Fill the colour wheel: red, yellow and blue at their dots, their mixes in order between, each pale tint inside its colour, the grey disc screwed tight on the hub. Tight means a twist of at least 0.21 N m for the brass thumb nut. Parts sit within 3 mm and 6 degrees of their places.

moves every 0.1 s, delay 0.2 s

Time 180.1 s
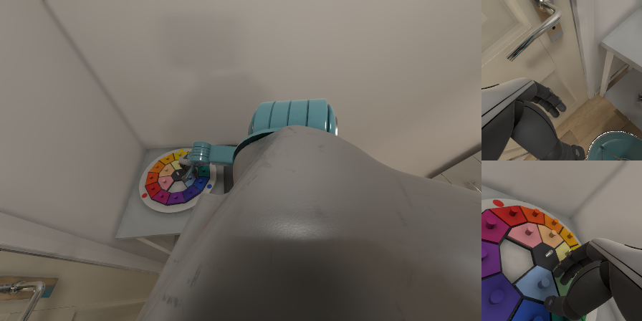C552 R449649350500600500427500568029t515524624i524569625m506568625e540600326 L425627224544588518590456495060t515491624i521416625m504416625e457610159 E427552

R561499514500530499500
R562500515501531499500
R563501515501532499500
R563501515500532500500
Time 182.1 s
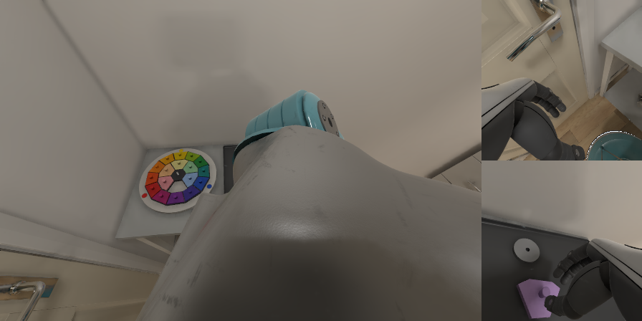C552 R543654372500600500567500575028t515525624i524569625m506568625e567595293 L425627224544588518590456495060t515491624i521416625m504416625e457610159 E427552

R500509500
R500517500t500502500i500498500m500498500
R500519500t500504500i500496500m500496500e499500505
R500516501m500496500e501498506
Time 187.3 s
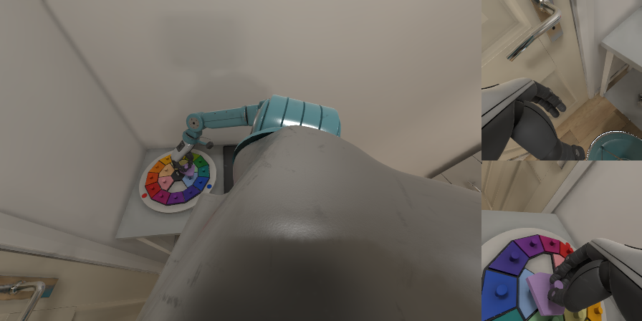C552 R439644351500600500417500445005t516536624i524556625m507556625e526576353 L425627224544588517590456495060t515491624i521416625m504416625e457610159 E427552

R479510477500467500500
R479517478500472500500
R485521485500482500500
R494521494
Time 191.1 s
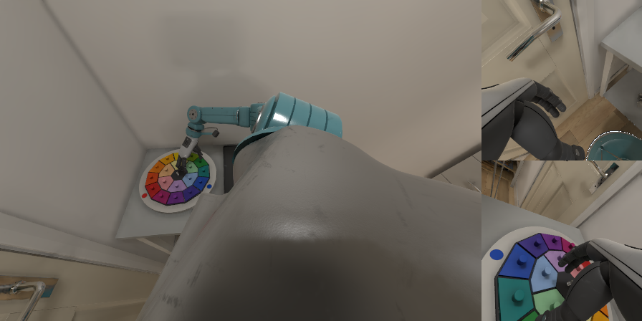C552 R447647362500600500434500425081t515499624i524594625m507595625e519579352 L425627224544588518590456495060t515491624i521416625m504416625e457610159 E427552

R547500543500527499500
R550501538501527499500
R551501531501526500500e540486492
R551501524500525500500e539494487
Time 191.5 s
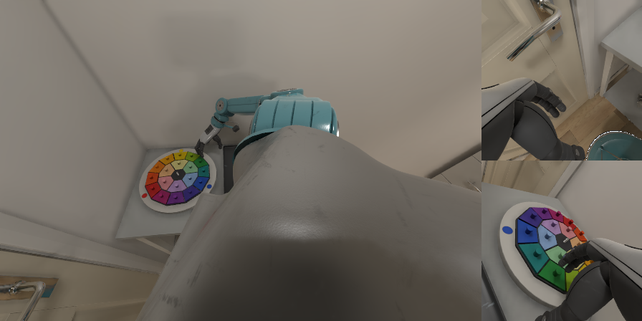C552 R466647381500600499410500456082t515498624i524595625m507595625e534570354 L425627224544588518590456495060t515491624i521416625m504416625e457610159 E427552

R556501519500525500500
R560500515500526499500
R563500511500527499500e544501469
R564500508500527499500e541512461
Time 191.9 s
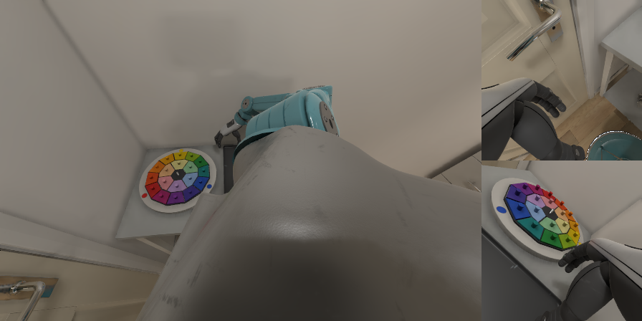C552 R489647391499600500400499492082t515498624i524595625m507595625e551566349 L425627224544588518590456495060t515491624i521416625m504416625e457610159 E427552

R565501506501526500500e535521455
R564502505501525500500e527525453
R559508505500522499500e516521462
R552516506499518499500
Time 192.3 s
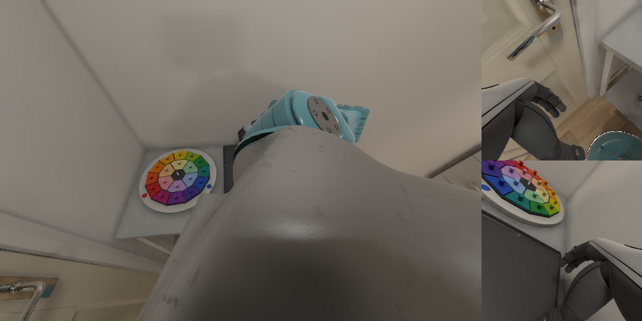C552 R516647394499600500405499531082t515498624i524595625m507595625e568570333 L425627224544588518590456495060t515491624i521416625m504416625e457610159 E427552

R535523505500512500500
R517528503500506500500
R505522501
hold
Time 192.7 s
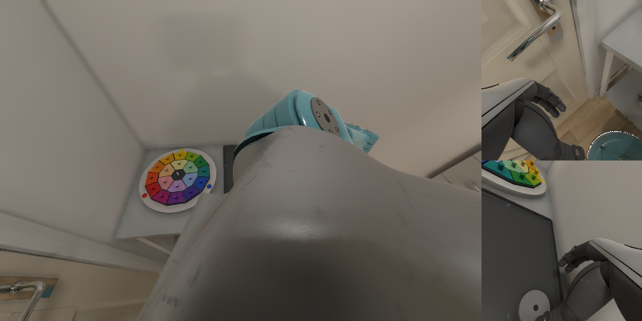C552 R535654396499600500415499552082t515498624i524595625m507595625e571578322 L425627224544588518590456495060t515491624i521416625m504416625e457610159 E427552

hold
hold
R500509500501500501500
R501518500502500502500
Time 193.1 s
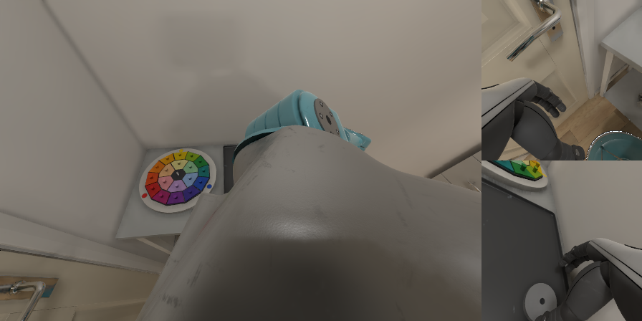C552 R535658396500600500415500553082t515498624i524595625m507595625e569581323 L425627224544588518590456495060t515491624i521416625m504416625e457610159 E427552

R500519500
R500513500
R500507500
R500504500
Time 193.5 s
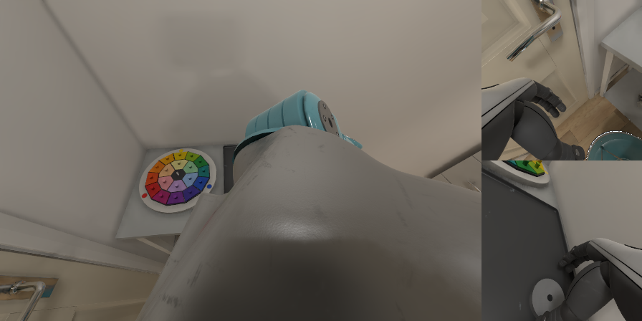C552 R535664396498600501415497553082t515498624i524595625m507595625e566585322 L425627224544588518590456495060t515491624i521416625m504416625e457610159 E427552

hold
hold
R501502499
Rt500505500i500496500m500497500
Rt500507500i500494500m500495500
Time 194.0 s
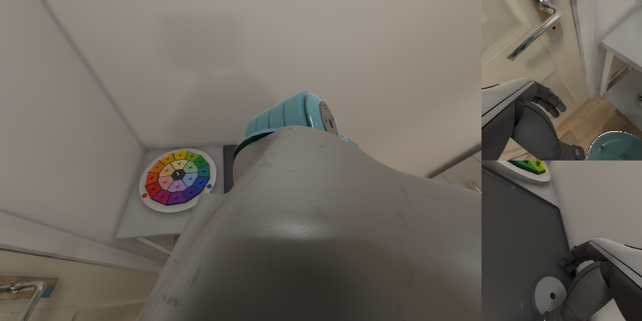C552 R535665396498600501415498553082t515498624i524595625m507595625e564586323 L425627224544588518590456495060t515491624i521416625m504416625e457610159 E427552

Rt500508500i500494500m500495500
Rt500508500i500494500m500495500
Rt500508500i500494500m500495500
Rt500508501i500494500m500495500
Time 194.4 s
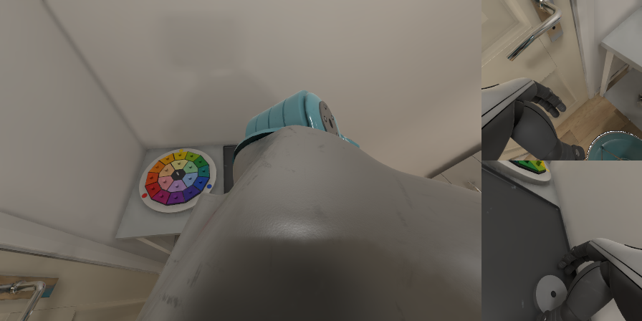C552 R536665396498600501415498553073t515501624i524589625m507591625e564586323 L425627224544588518590456495060t515491624i521416625m504416625e457610160 E427552

Rt500508501i500494500m500495500
Ri500495500m500495500
Rt500506500i500495500m500495500
R499503500i500495500m500495500
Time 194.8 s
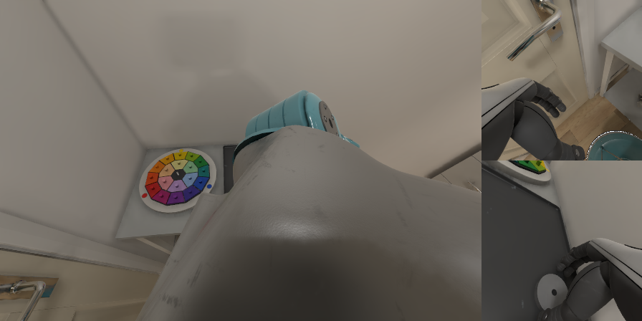C552 R536665396499600501415498553063t515505624i524582625m507585625e565586323 L425627224544588518590456495060t515491624i521416625m504416625e457610160 E427552

Rt500506500i500495500m500495500
Rt500507500i500495500m500495500
Ri500495500m500495500
Ri500496500m500495500
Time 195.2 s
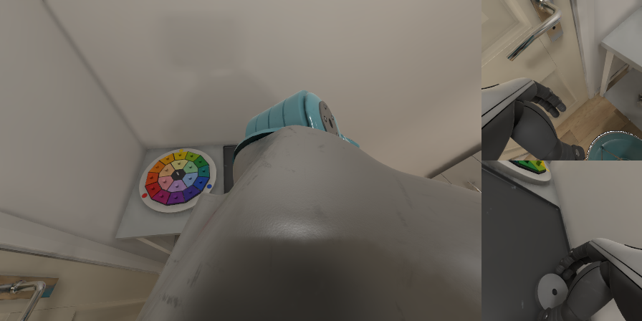C552 R536665396499600501415498553057t515505624i524576625m506578625e565585323 L425627224544588518590456495060t515491624i521416625m504416625e457610160 E427552

Rt501507500i500496500m500495500
Ri500496500m500495500
Rt501508500i500496500m500495500
Rt500504500i499500500m500499500
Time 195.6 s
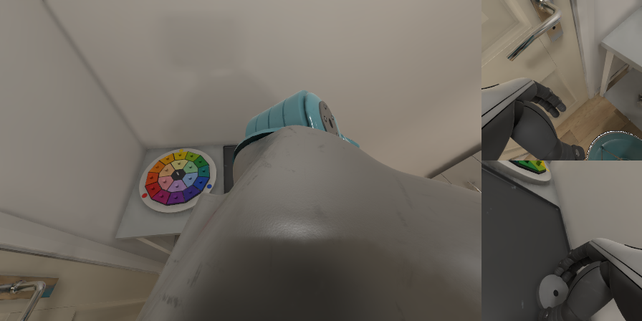C552 R536665396499600501415498553050t515507624i524571625m506572625e565585323 L425627224544588518590456495060t515491624i521416625m504416625e457610160 E427552

Rt500508500i499499499m500499499
Rt501509500m500498499
Rt501510500i500497499
Ri500498500
R500501500
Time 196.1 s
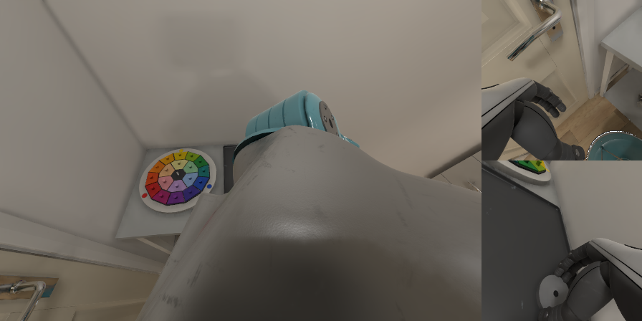C552 R536665396499600501415498553048t515507624i523570625m506571625e565586323 L425627224544588518590456495060t515491624i521416625m504416625e457610160 E427552

R500494500500500500500
R499485500499500499500t500509500i500497500m500497499
R494471498499501499500
R486463495500503499500
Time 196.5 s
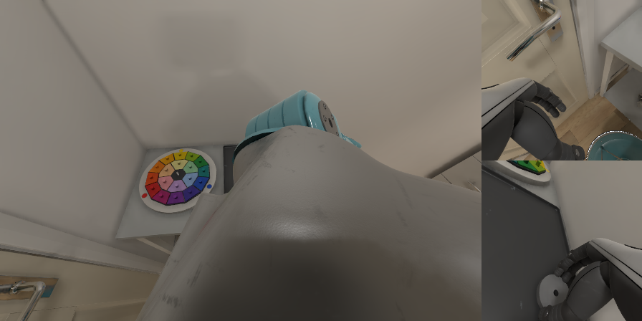C552 R536664396499600501415499553047t515509624i524570625m506572625e565585323 L425627224544588517590456495060t515491624i521416625m504416625e457610159 E427552

R469467488500508500500e517488487
R452476482500514500500e507504483
R441487479500519500500e496517485
R436495478500521501500e484530487
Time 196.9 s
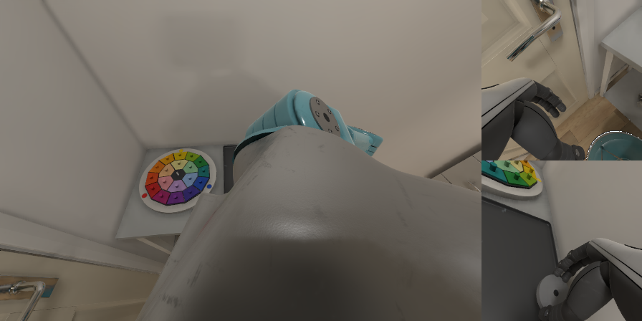C552 R526651393501600500419501559047t515509624i524570626m507572625e573578320 L425627224544588518590456495060t515491624i521416625m504416625e457610159 E427552

R435499477500521501500e472539488
R435500478500521501500e461543489
R435500478500522501500e451544489
R436500478500522500500
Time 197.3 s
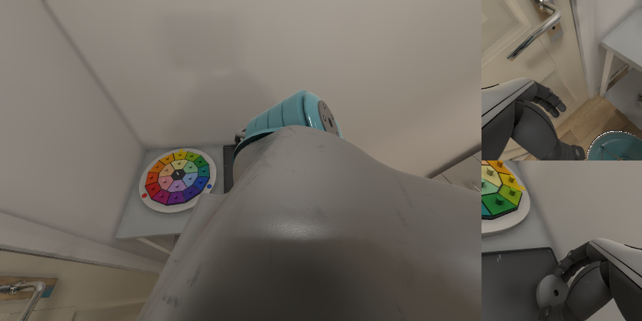C552 R500648383500600500440500580047t515509624i524570626m507572625e567589314 L425627224544588517590456495060t515491624i521416625m504416625e457610159 E427552

R436499478501521500500
R436499478501521500500
R436500478500521500500
R435500477500521500500e429512496
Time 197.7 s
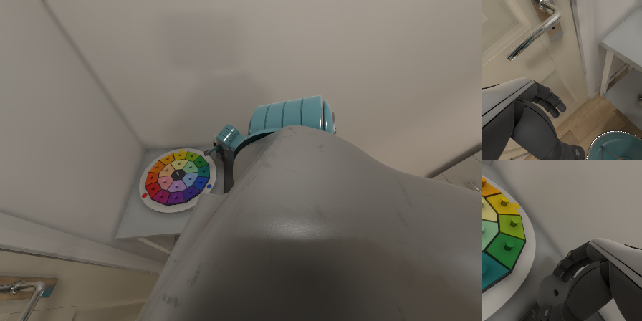C552 R472648374499600500468500595047t515509624i524570626m507572625e544607309 L425627224544588517590456495060t515491624i521416625m504416625e457610159 E427552

R435500477500521499500e434502504
R437500478500520500500e437495509
R443501480500515500500e445491509
R452504483500510500500e456488509
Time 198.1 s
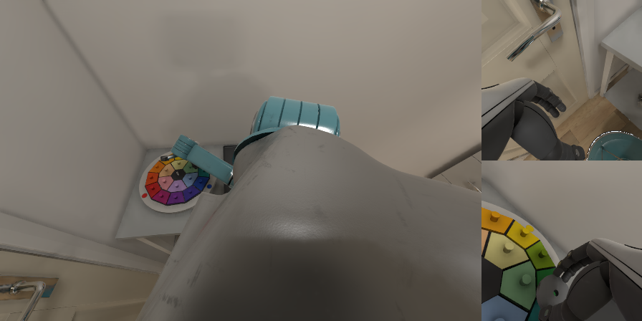C552 R445648364500600500499500600047t515509624i524570626m507572625e514613307 L425627224544588517590456495060t515491624i521416625m504416625e457610159 E427552

R468510489e471491505
R482513494e484495500
R492510496500500501500e494499499
hold
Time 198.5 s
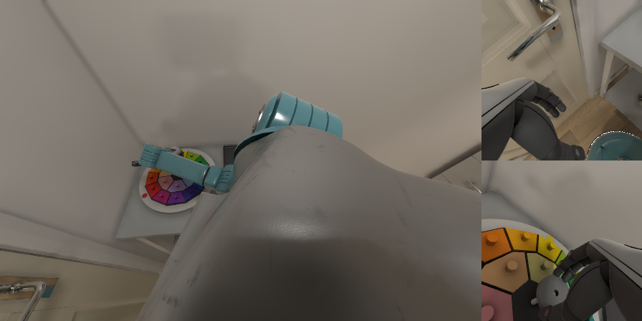C552 R427651358501600500511500599047t515509624i524570626m507572625e495608310 L425627224544588517590456495060t515491624i521416625m504416625e457610159 E427552

hold
R501500501500500500500
hold
R499500497
R497499494e498499502
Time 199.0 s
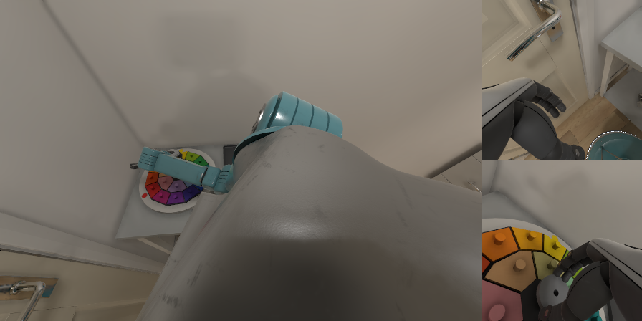C552 R426653358500600500511500599047t515509624i524570626m507572625e493608310 L425627224544588518590456495060t515491624i521416625m504416625e457610159 E427552

R497500495e499498505
R499501499e500498507
R500506500
R500509500
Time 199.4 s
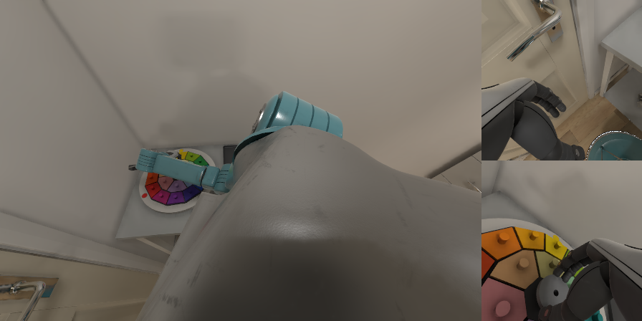C552 R425653356500600500512500599047t515509624i524570626m507572625e493608311 L425627224544588518590456495060t515491624i521416625m504416625e457610159 E427552

R500511500
R500511500
R500509500
R500506500
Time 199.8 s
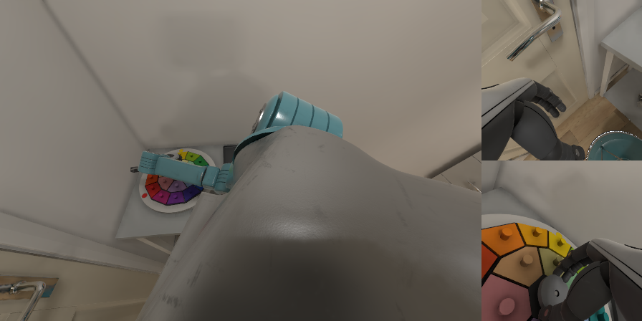C552 R425657356500600500512500599046t515509624i524569626m507572625e493608312 L425627224544588518590456495060t515491624i521416625m504416625e457610159 E427552

hold
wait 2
R501500499t500504500i500499500m500498500
R500500498t500501500i500500501m500499500
R500501497t500499500i500501500m500501500
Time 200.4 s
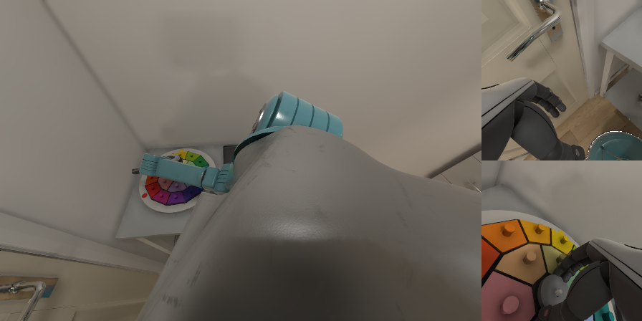C552 R425659356500600500511500599046t515509624i524569626m507572625e493608311 L425627224544588518590456495060t515491624i521416625m504416625e457610159 E427552

R500499497t500498500i500501500m500502500
R502488498t500497500i500502499m500502500
R506476501t500506500i499497499m500499500
R523473506t500508500i499497499m500499499
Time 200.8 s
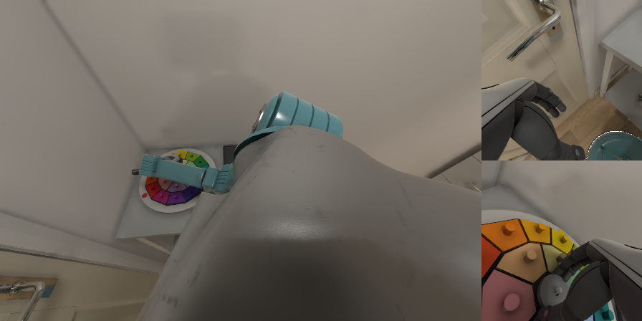C552 R425658355500600500512500599049t515508624i525571626m507574625e493608311 L425627224544588518590456495060t515491624i521416625m504416625e457610159 E427552

R541478511i499499500m500499500
R556487516500501499500t500507500i500501500e550505511
R563495518i500506500m500502500e556502510
R565499518500501499500e559499506
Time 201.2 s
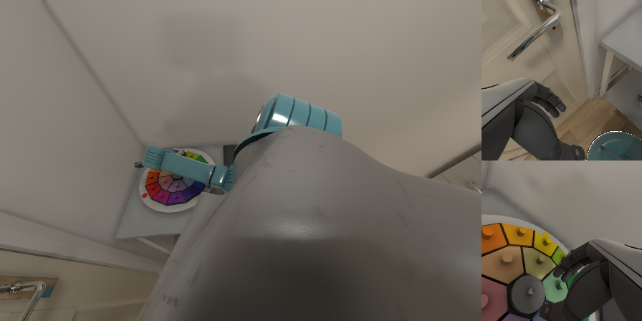C552 R434649357499600500511500599043t515514624i524570625m507573625e502610313 L425627224544588518590456495060t515491624i521416625m504416625e457610159 E427552

R565500518500501500500i500504500e559495502
R566500518500502500500e558490499
R566500518
R566500518
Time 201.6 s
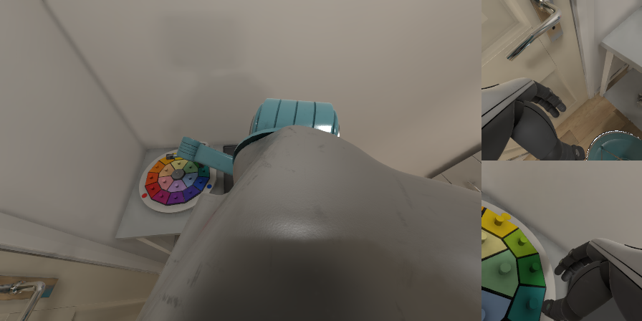C552 R461647365500600500513500599042t516518624i524575625m507575625e527609315 L425627224544588518590456495060t515491624i521416625m504416625e457610159 E427552

R565500518500501499500
R565500518500502499500
R565500518e544476488
R566500518e542473487
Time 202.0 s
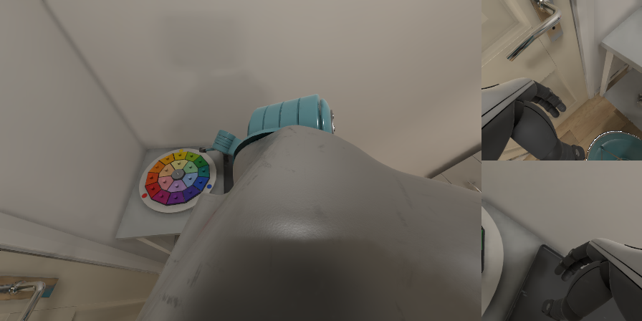C552 R489647372500600500514500599042t516518624i524575625m507575625e550603312 L425627224544588518590456495060t515491624i521416625m504416625e457610159 E427552

R566500518500501500500e537473486
R566501517500502500500e531474486
R566500517e527474488
R566500518e521478488
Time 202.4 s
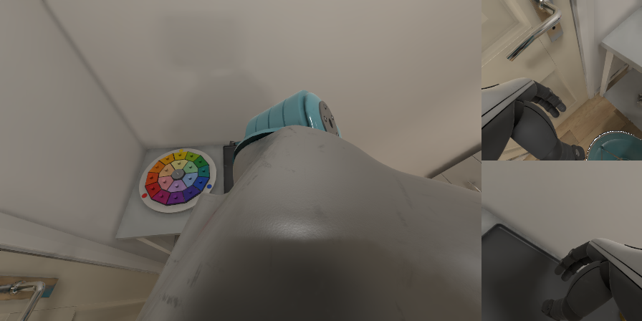C552 R520647381500600500516500599042t515518624i524575625m507575625e571589305 L425627224544588518590456495060t515491624i521416625m504416625e457610159 E427552

R566500518501502500500e512488487
R566500518e505497488
R565500517e502500492
R565500517500501499500e499502499
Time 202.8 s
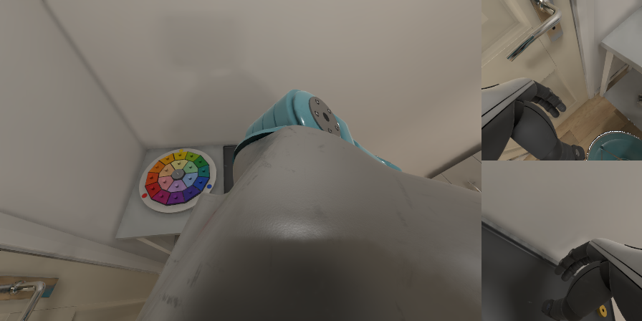C552 R545647387500600500518500598042t515518624i524575625m507575625e577583301 L425627224544588518590456495060t515491624i521416625m504416625e457610159 E427552

R565500517e500498507
R562503517500501499500e498498513
R556507516e498496518
R539515511501501500500
